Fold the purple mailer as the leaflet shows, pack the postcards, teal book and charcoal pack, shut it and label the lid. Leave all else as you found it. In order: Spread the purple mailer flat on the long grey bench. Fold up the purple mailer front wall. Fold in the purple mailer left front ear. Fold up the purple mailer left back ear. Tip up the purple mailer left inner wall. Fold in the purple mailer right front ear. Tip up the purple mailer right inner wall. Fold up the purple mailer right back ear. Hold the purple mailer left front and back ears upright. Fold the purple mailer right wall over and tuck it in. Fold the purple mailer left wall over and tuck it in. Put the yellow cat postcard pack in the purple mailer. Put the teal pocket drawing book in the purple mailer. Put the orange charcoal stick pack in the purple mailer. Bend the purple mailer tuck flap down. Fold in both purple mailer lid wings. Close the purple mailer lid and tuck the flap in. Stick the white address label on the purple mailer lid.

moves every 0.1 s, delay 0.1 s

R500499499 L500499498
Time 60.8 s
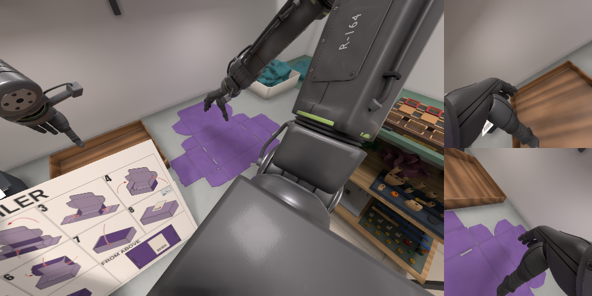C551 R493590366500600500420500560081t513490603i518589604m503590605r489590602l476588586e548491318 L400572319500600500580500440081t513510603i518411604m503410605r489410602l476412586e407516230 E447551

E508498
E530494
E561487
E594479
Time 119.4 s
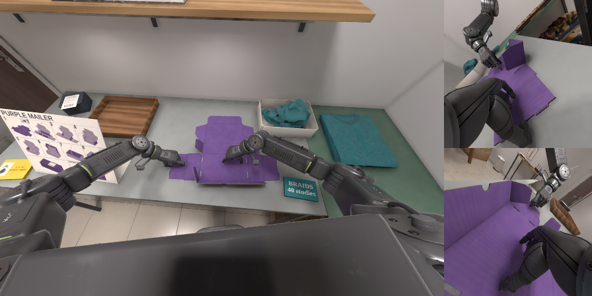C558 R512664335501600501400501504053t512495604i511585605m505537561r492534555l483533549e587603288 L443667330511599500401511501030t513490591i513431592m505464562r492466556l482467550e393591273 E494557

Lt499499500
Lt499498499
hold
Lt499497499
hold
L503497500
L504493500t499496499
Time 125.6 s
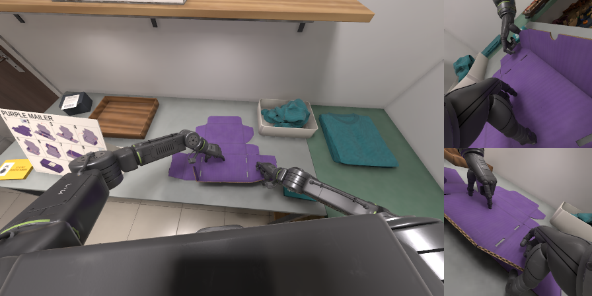C558 R540662318470595495481499598030t511510591i513568592m505536562r492534555l482533550e612597252 L490664338500600501400500492052t511505604i512417605m505464562r492466556l482467550e416593292 E494557

R469487525t502500500
R465489518
R461494509t502501499 Lt501495501
R459499501
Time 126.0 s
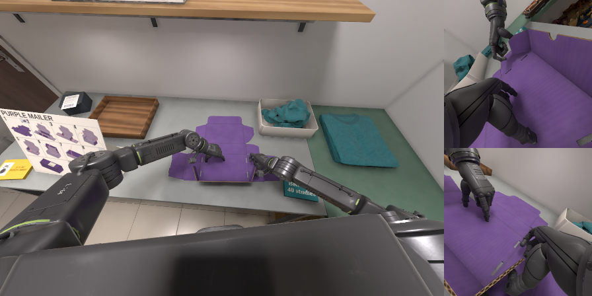C558 R532658326470595495481499598030t512510591i513568592m505536562r492534555l482533550e606603258 L490664337500600500400500492052t512505604i512417605m505464562r492466556l482467550e417593291 E494557

R460505492t502501499
R466507487
R487502496 Lt502495501
R510494508t501499500 L499507498500500500500i499501501
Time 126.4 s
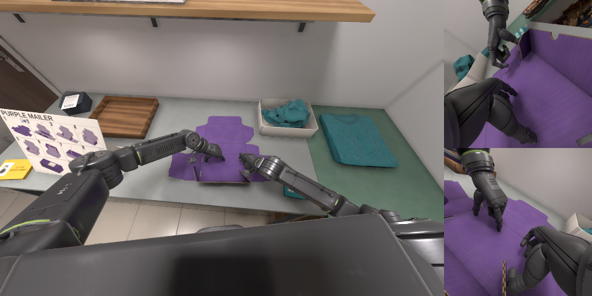C558 R520659326470595495481499598029t513511590i513568592m505536562r492534555l482533550e597611259 L490664337500600500400500492051t512504604i513417605m505464562r492466556l482467550e417593291 E494557

R530490516e522479509
R541491516500499500500 Lt502495501
R539495511501493498500t500499500
R533500506503486497500t499499500 Lt501494501i500502500
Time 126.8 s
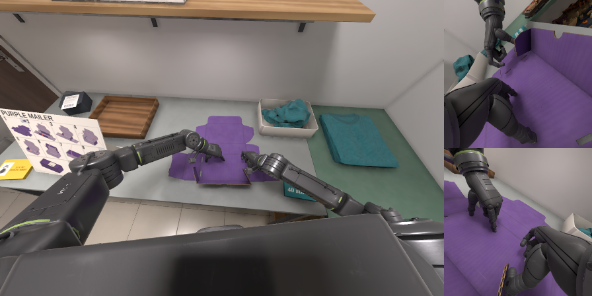C558 R525657329470595495481499598029t514510591i513568592m505536562r492534555l482533550e601607261 L490664337500600501400500492051t512504604i512417606m505464562r492466556l482467550e417593291 E494557

R526503502504480495500t499500500 Lt501490501i501506501m500500498r500500498l501500498
R523504501505477495500 Lt501487502i501509502m500500497
R522505500505476495500 Lt501489502r500500497
R522506500505476495500 Lt500491501i500507501m500500497l501500498
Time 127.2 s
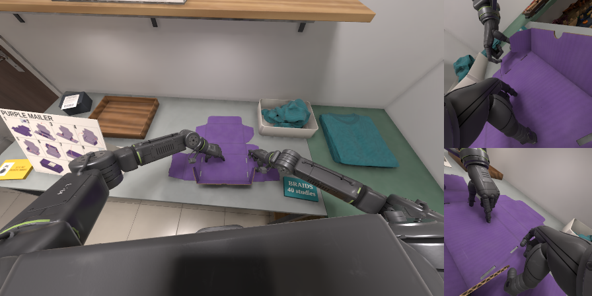C558 R535657330475597493463497593030t513510591i513568592m505536562r492534555l482533550e609597264 L490664337500600501400500492051t512504604i512417606m505464561r492466554l482467549e417593291 E494557

R522506500505476495500 L498507498t500489501i500508501m500500497r500500498
R521505499505476495500 Lt501485502i501511502r500500498l500500498
R520504499505476496500 Li501510501m500500497r500500498l500500498
R519503499505476497500 Lt501486502i501509501r500500498
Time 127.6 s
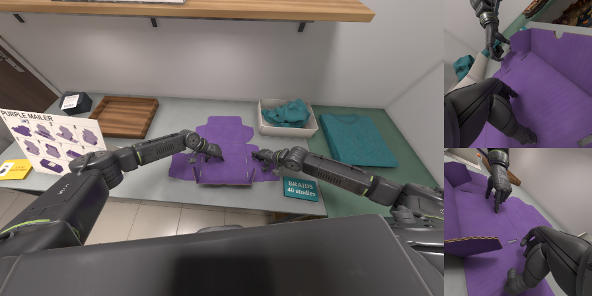C558 R542659330482598493440495580030t513510591i513568592m505536562r492534555l482533550e614589268 L490664337500600501400500492050t512505604i512420606m505463557r492466552l483467547e416593291 E494557

R518503499505476498500 Lm500500498r500500498l500500498
R517502499505475499500 Lt501485501i501509501m500500498r500500498
R517503499505475499500
R517502499505475499500
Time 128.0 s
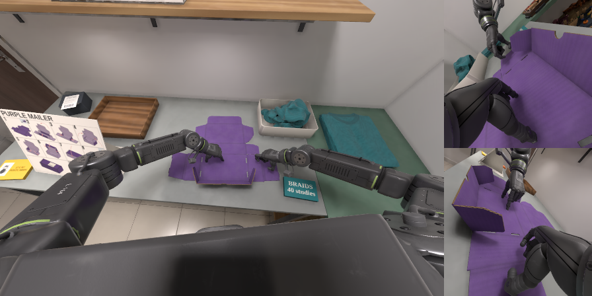C558 R548661329487599494421493561030t513510591i513568592m505536562r492534555l482533550e615583271 L490664337500600501400500492048t512504605i513422607m505463555r492467549l482467545e416593291 E494557

R516502499506475499500 Lm500499499r500499499l500499499
R517503498506475499500 Lt500489501i500506500
R517503497505475499500 Lt500491501i500504500m500499499
R518503497505475499500 Lt500492501i500503500r499499499l500499499
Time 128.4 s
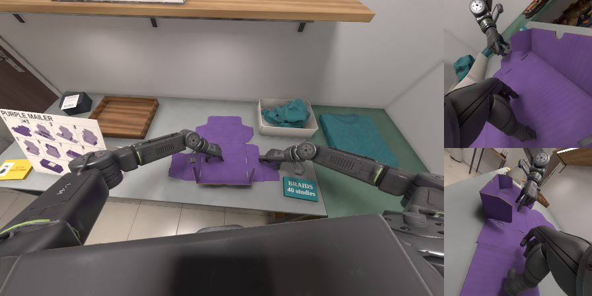C558 R554662329489599497408491538030t513510591i513568592m505536562r492534555l482533550e615583271 L490664338500600501400500492045t513501605i513424607m505463553r492466548l482466544e416593291 E494557

R518503497505475499500 Lt500493501i500502500
R517503498505476499500
R512502498504482499500 Lr500499500
Lt500494501i500501500m500500501
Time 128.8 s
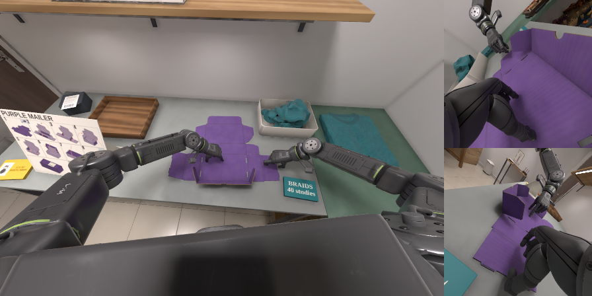C558 R560663328491600500401491511030t513510591i513568592m505536562r492534555l482533550e614584271 L490664338500600501400500492046t512501605i512424607m505462553r491465547l482465543e416593291 E494557

Ll500500501
hold
Lt500493501i500502500
Lt501491501i501504500
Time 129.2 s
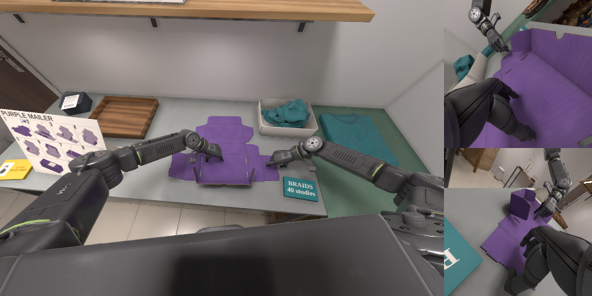C558 R561663328491600501400491502030t513510591i513568592m505536562r492534555l482533550e614585272 L490664338500600501400500492046t513501605i513424607m505462553r491464548l481465543e416593291 E494557

Lm500500499l500500499
Lt501490501i501505501
R499503500
R499510501500500501500 Lr500499499
R497512501
R494510501
R491505500
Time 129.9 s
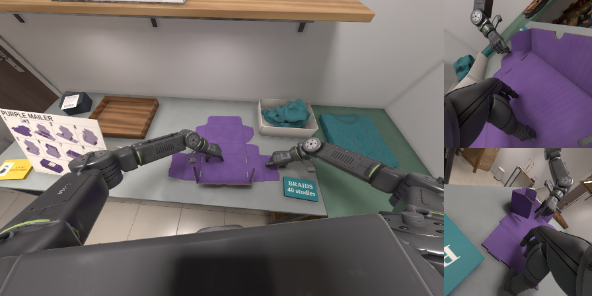C558 R561666328490600501401490502030t513510591i513568592m505536562r492534555l482533550e613586272 L490664338500600501400500492045t513501605i513423607m505462553r492463547l481465543e416593291 E494557

R489502500
R490500500e498500505
hold
hold
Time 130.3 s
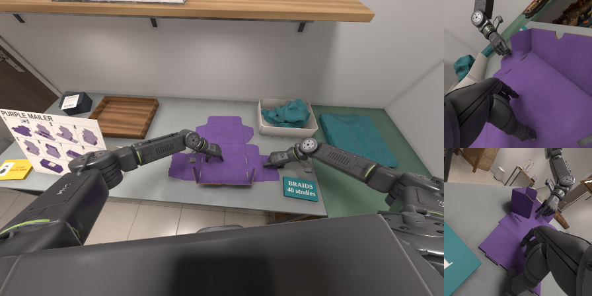C558 R559666329490600501400490502031t513508591i513568592m505536562r492534555l482533550e612588273 L490664338500600501400500492045t513501605i513423607m505462553r492463547l481465542e416593291 E494557

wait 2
Rt500503499
Rt500504499
R496498500500499501500t499504499
R496495499t499505499
R494488499t499505498
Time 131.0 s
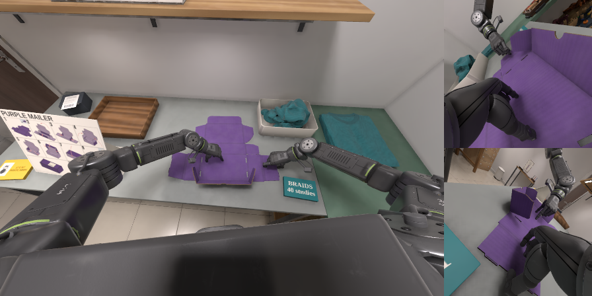C558 R558666329490600501400490502032t513508592i513568592m505536562r492534555l482533550e612587274 L490664338500600501400500492046t513501605i513423607m505462553r492463547l481465542e416593291 E494557

R490479500500500501500
R486471500
R481468500t499506497
R476470500500500502500t498506497
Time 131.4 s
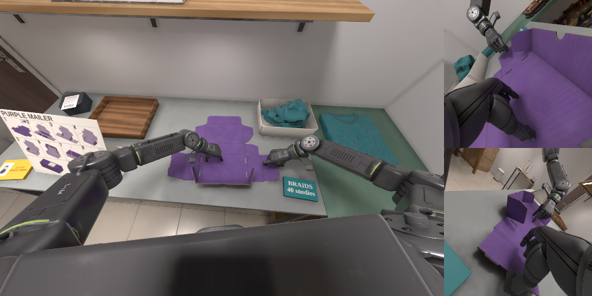C558 R556660328490599501401490502031t514509591i513568592m505536562r492534555l482533550e613585273 L490664338501600501400501492043t512500605i512425607m505462553r492463547l481465542e416593291 E494557

R471473500
R467479501
R464484501
R468486501 Lt501493501i501502500
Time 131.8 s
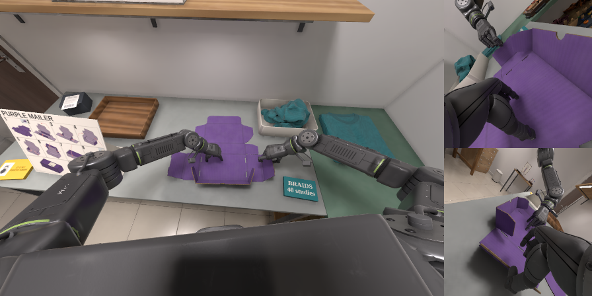C558 R549651329489599501401489502026t513514590i513568592m505536562r492534555l482533550e614582274 L490664338500600501400501492043t512500605i512425607m505462553r492463547l481465542e416593292 E494557

R478481501t499499500
R488477510t501496501 L503503496t500494501i500501500m500500501r500501501l500500501
R490476527500500499500 L511494494500501501500t500499500i500496499m500501504r500502502l501501502
R489477544500500498500t501497501e480503531 L522489490t500505499i500491498m500501507r500501504l501501504
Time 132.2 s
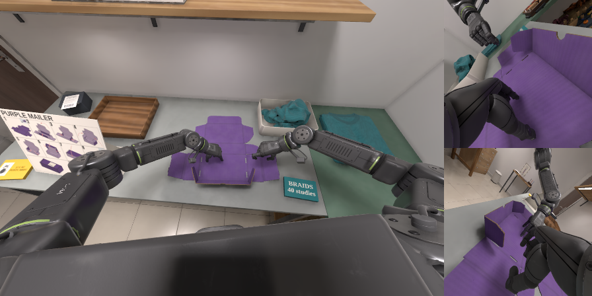C558 R542646330488599501401488502027t512513590i513568592m505536562r492534555l482533550e614582276 L491663337500600501400500492042t512499605i512426607m505462553r492464547l481465543e416593291 E494557

R488479555e472505539 L533490485500501503500t501509499i501488498m500499506r500501505l501501506
R490486554500500498500t500499500 L532496484500500503500i500489498m500500505
R494500546 L523505487m500500504
R499519535501501500500 L512511492r500500502
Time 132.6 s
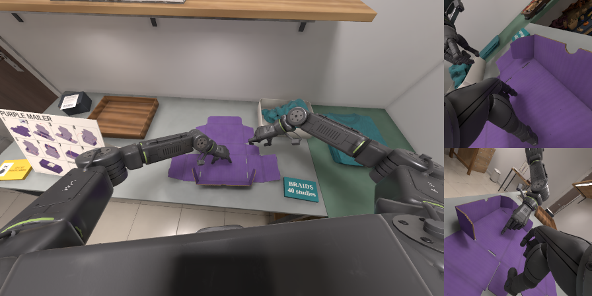C558 R539640345490600500400490502029t513511591i513568592m505536562r492534555l482533550e607583285 L500662333497600500400497492055t513507604i512416605m505463561r492465553l482467549e420592293 E494557

R505538525501502502500 L505515496l500500501
R509551519501503503500 L502514498r500500502
R512559515501503503500
R512553511
